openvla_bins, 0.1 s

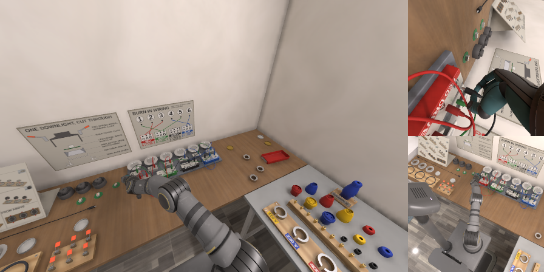R -438 246 835, -2 -3 100, -100 -5 -2, 1, tips 15 29 90, 15 48 91, 5 38 52. Base. Camera 756, 0 -82 -57

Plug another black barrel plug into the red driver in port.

129 129 130 128 128 128 0 128 128 128 128 128 128 128 128 128 128 128 128
